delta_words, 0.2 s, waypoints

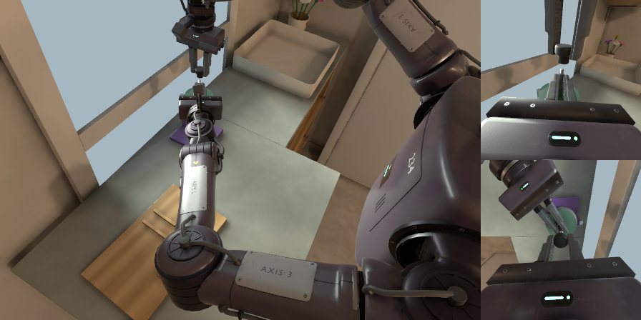R -51 491 709, 0 100 -1, -92 1 38, 26. L -52 551 707, -11 9 99, 99 0 11, 7. Base. Camera 757, 9 77 63, 99 -12 0

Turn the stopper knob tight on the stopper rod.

R right 0 close 26 L left 2 tipaway 0 close 7 B500500500
